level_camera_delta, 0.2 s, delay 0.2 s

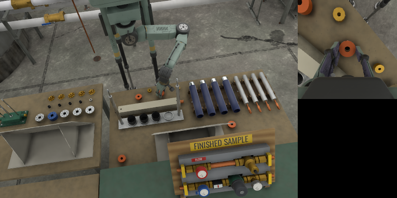R -86 1294 1027, -19 97 16, 64 0 77, 45. Base. Camera 2007, -11 79 60, 99 13 0

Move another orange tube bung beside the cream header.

R500503500500500500491 B500500500
